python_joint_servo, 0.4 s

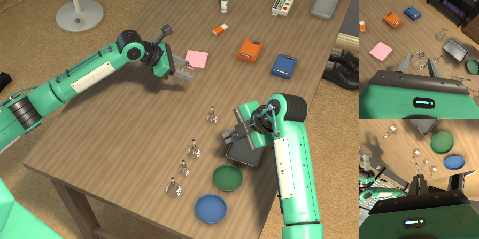R joints 66 35 -52 85 -80 93 71, 635 -139 197, -17 58 -80, -46 -76 -45, 6. L joints 54 24 -40 80 58 -64 169, 799 118 151, 54 -51 -67, -68 -73 0, 48. Torso joints 616. Camera 64 -451 1155, 46 38 -80, 59 -81 -5
right.servo_j([1.146, 0.612, -0.913, 1.485, -1.389, 1.620, 1.238])
right.gripper.move(0.006)
left.servo_j([0.941, 0.419, -0.696, 1.392, 1.004, -1.110, 2.951])
left.gripper.move(0.048)
torso.move(0.616)

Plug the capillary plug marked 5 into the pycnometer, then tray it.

right.servo_j([1.094, 0.626, -0.824, 1.463, -1.284, 1.507, 1.402])
right.gripper.move(0.005)
left.servo_j([0.976, 0.372, -0.731, 1.400, 1.045, -1.135, 2.922])
left.gripper.move(0.043)
torso.move(0.615)
